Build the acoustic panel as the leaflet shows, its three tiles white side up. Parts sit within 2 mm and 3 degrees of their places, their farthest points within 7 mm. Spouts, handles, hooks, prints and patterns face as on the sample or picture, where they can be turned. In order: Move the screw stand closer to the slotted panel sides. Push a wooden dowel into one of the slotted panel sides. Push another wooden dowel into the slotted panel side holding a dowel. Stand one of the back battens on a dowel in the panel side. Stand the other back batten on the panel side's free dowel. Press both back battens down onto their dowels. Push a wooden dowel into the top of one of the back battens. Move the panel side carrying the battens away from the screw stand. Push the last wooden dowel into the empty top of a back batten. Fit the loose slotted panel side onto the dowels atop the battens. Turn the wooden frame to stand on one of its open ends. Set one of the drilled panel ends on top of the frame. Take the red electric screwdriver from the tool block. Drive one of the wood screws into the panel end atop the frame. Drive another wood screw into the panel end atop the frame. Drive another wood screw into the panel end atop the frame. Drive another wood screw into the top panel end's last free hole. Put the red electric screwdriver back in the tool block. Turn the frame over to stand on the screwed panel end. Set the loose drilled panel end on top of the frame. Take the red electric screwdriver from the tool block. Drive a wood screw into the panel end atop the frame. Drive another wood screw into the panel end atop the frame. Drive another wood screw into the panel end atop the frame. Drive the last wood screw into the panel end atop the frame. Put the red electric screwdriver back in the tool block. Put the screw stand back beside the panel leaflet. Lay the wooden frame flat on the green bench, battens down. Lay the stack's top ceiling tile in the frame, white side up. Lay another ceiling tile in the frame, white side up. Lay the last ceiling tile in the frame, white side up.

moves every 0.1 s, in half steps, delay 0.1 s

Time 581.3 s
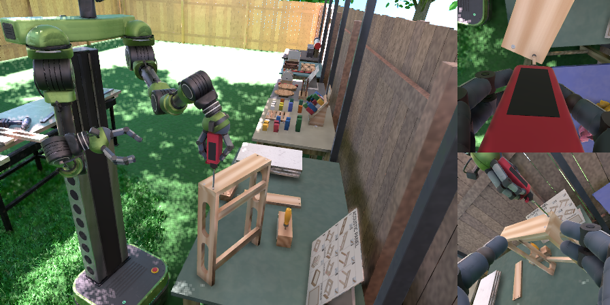C528 R428620474598520494483560422055t500464645i512535646m488535646e346670528 L495621472499600499593500462035t500525643i512473646m488474645e442603548

hold
hold
hold
L499540502
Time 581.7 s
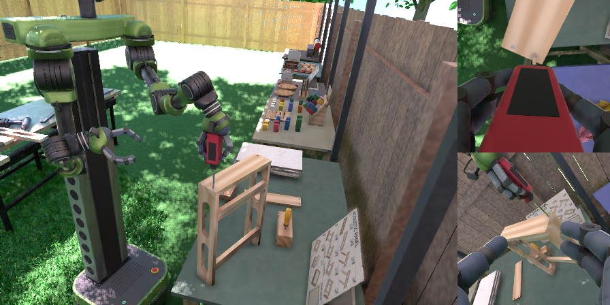C528 R429620474598520494483560422055t500464645i512535646m488535646e346670528 L495622472499600499593500462035t500525643i512473646m488474645e442603548

hold
L499540502
hold
L501540503
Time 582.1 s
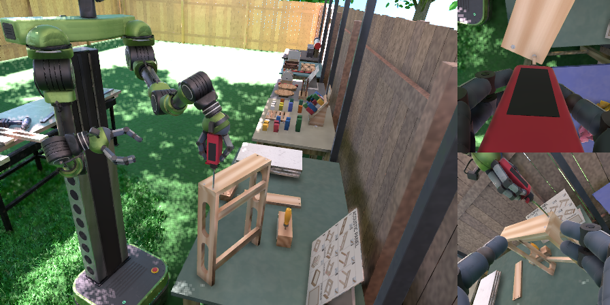C528 R429620474598520494483560422055t500464645i512535646m488535646e346670528 L495622472499600499593500462035t500525643i512473646m488474645e442603548

hold
L501540503
hold
L500542500
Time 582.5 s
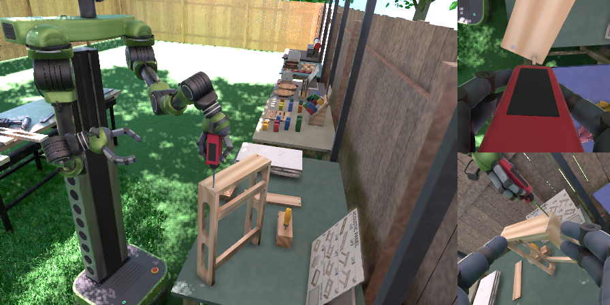C528 R428620474598520494483560422055t500464645i512535646m488535646e346670528 L495622472499600499593500463035t500525643i512473646m488474645e442603548

hold
hold
L501544503
hold
L501544503
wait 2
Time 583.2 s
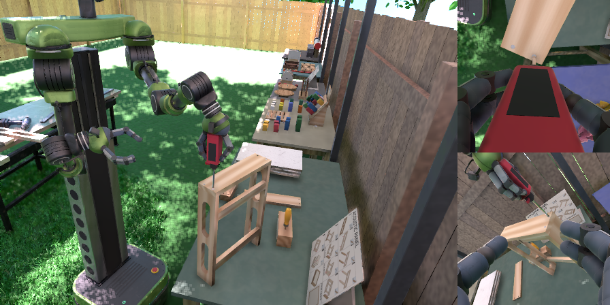C528 R428620474598520494483560422055t500464645i512535646m488535646e346670528 L495622473500600499593500463035t500525643i512473646m488474645e442603548

L502522501
L502500501
L500476500
L499450502
L497424507
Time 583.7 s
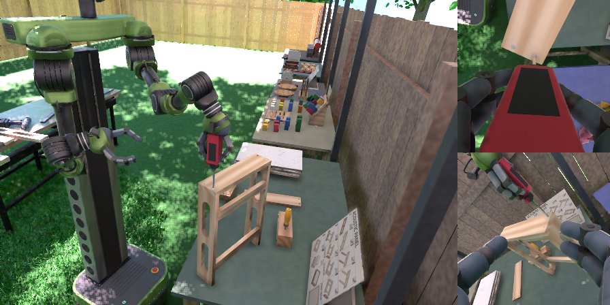C528 R429620473598520494483560422055t500464645i512535646m488535646e346670528 L496622472498600500592502462035t500525643i512473646m488474646e442601547

L495408522500500496500
L493426558500490489500
L493454595501480483500
L496490624502474479500
